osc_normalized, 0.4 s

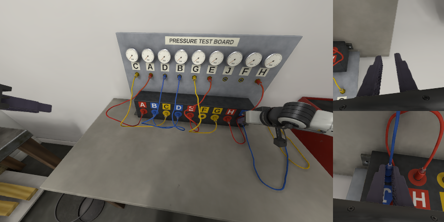R 514 -421 69, 62 -13 -78, 21 98 0, 14. L 442 369 264, 64 -1 -77, 0 100 0, 26. Base. Head -4 42. Camera 153 -6 489, 74 -5 -67, -7 -100 0

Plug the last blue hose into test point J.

[-0.027, 0.008, -0.003, 0.004, -0.002, -0.007, 0.59, 0.003, -0.001, -0.001, 0.000, 0.000, 0.000, 0.59, 0.000, 0.000, 0.000, 0.000, 0.000]
